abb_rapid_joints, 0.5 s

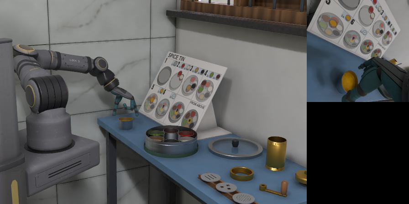R joints -74 75 -78 94 46 51 53, 532 94 861, 0 0 -100, 54 -84 0, 54, tips 12 -6 104, 13 85 105, 5 37 62. Torso joints 530. Base. Camera -802 -1004 1384, 78 56 -27, 59 -81 1
MoveAbsJ [-73.5,75.2,-77.6,94.2,46.3,50.9,53.3], vmax, fine, tool0;
g_MoveTo 54.4;
Set_thumb [12.3,-6.2,104.4];
Set_index [12.9,84.9,105.1];
Set_middle [5.2,36.8,62.0];
Set_torso [529.9];
Set_base [0.0,0.0,0.0];

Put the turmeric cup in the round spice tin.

MoveAbsJ [-73.3,77.1,-75.6,94.3,47.2,48.7,54.5], vmax, fine, tool0;
g_MoveTo 33.0;
Set_thumb [13.0,8.4,104.6];
Set_index [13.0,68.6,105.5];
Set_middle [5.2,36.9,61.9];
